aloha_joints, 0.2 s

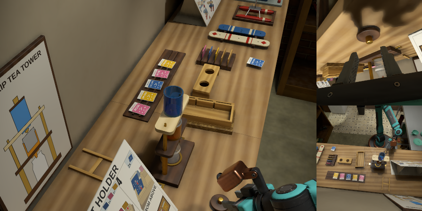R joints -76 -29 139 -47 59 86, 277 301 74, 68 14 -72, -20 98 0, 43. Base. Camera -121 723 918, 67 -32 -67, -43 -90 0
[-1.333, -0.514, 2.433, -0.823, 1.022, 1.505, 0.39, 0.000, 0.000, 0.000]

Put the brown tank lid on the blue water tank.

[-1.350, -0.515, 2.445, -0.817, 1.027, 1.522, 0.39, 0.000, 0.000, 0.000]
